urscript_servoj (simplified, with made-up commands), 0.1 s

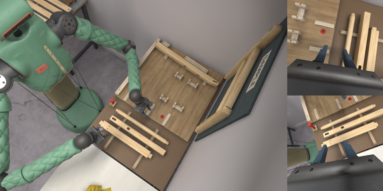R joints 51 52 -59 126 -100 70 -18, 624 -104 277, 7 54 -84, 99 -13 0, 52. L joints 30 37 -40 115 -154 90 48, 758 198 157, 50 2 -86, 3 -100 -1, 48. Torso joints 822. Base. Camera 930 -182 1525, -18 32 -93, 81 58 4
right: servoj([0.8981, 0.9043, -1.0282, 2.1931, -1.7407, 1.2262, -0.3126])
right: rq_move(135)
left: servoj([0.5200, 0.6376, -0.7043, 2.0137, -2.6954, 1.5680, 0.8311])
left: rq_move(144)
set_torso([0.822])
set_base([0.000, 0.000, 0.0000])

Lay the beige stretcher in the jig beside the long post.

right: servoj([0.8985, 0.9045, -1.0278, 2.1940, -1.7405, 1.2263, -0.3120])
left: servoj([0.5659, 0.5694, -0.7610, 1.9880, -2.7324, 1.6086, 0.8731])
